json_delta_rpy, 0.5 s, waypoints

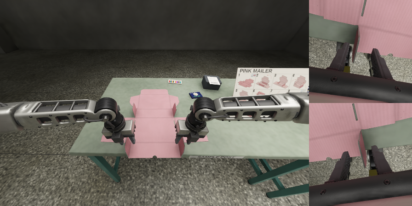R 355 -127 76, 0 14 -99, 1 -99 -14, 44. L 353 120 79, 1 -14 -99, 1 -99 14, 44. Base. Head 0 43. Camera 123 0 527, 73 0 -68, 0 -100 0

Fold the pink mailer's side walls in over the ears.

{"right": {"position": {"x": -16.0, "y": 3.0, "z": -50.3}, "rotation": {"roll": -7.7, "pitch": -17.6, "yaw": -0.3}, "grip": 0.00}, "left": {"position": {"x": -14.8, "y": 1.4, "z": -50.7}, "rotation": {"roll": 8.0, "pitch": -17.4, "yaw": -0.1}, "grip": 0.00}, "head": {"pan": 0.1, "tilt": -0.1}}
